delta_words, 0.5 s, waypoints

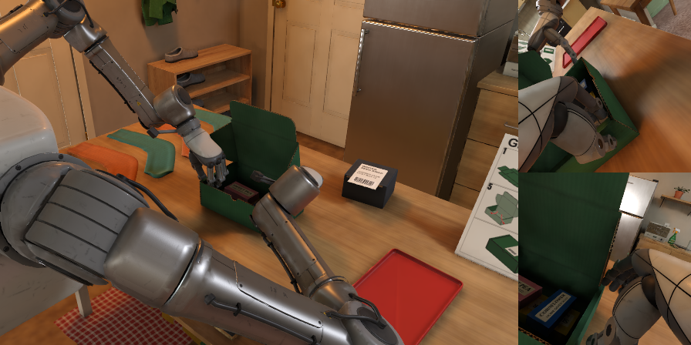R 99 611 928, -13 89 44, 52 -31 79, 75, tips 11 5 134, 24 97 135, 6 97 135, -11 97 131. L -116 645 1040, 9 99 10, -76 0 65, 4, tips 17 -38 134, 25 -59 136, 6 -58 135, -11 -57 131. Base. Camera 700, 1 50 86, 100 -3 0

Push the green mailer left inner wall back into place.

R left 10 down 6 away 2 tipaway 0 close 1t500499500i502499500m500500500r500500500 L right 1 tipaway 0 close 4t502474489i496515494m499507496r499505498 B500500500
